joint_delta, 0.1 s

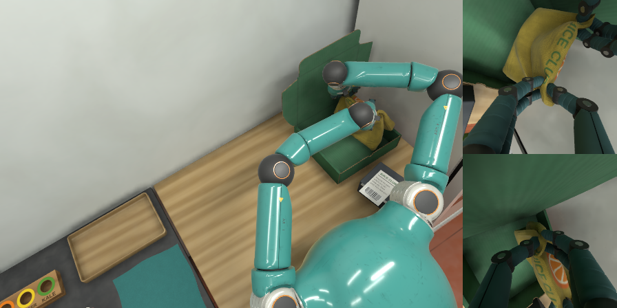R joints 148 86 -107 105 -94 100 -31, 528 -401 191, 18 -48 -86, -32 -85 41, 0, tips 0 -7 146, 12 10 147, -12 11 146. L joints 151 3 -85 66 -82 49 46, 398 -388 190, 26 -59 -76, 46 -61 64, 1, tips 0 17 144, 12 -1 147, -12 -1 145. Torso joints 366. Base. Camera -66 297 1189, 52 -19 -83, -54 -83 -15

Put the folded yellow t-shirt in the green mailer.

R490495503507507488517499t500529481i500475487m500478490 L496506494513502508500499t500473486i500523486m500519489 B500500500
